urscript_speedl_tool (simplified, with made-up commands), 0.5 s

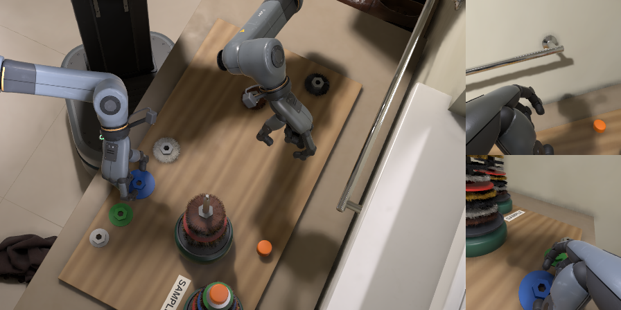R -126 1434 515, 40 91 -11, -36 5 -93, 29, tips 18 15 108, 27 78 109, 6 44 75, -13 40 66. L 190 1264 533, -18 91 -37, -94 -6 32, 29, tips 17 -15 108, 27 -78 109, 6 -44 75, -13 -40 66. Base. Camera 1463, 6 92 38, 100 -7 0

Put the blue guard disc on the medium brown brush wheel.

right: speedl(in_tool([-0.004, 0.001, 0.014, -0.01, 0.00, 0.02]), a=5)
right: rq_move(190)
right: set_thumb([0.000, 0.013, 0.000])
right: set_index([0.000, -0.010, 0.000])
right: set_middle([0.000, 0.000, 0.000])
right: set_ring([0.000, 0.000, 0.000])
left: speedl(in_tool([-0.025, -0.004, 0.002, 0.01, 0.00, -0.03]), a=5)
left: rq_move(176)
left: set_thumb([0.000, 0.000, 0.000])
left: set_index([0.000, 0.000, 0.000])
left: set_middle([0.000, 0.000, 0.000])
left: set_ring([0.000, 0.000, 0.000])
set_base([0.000, 0.000, 0.000])
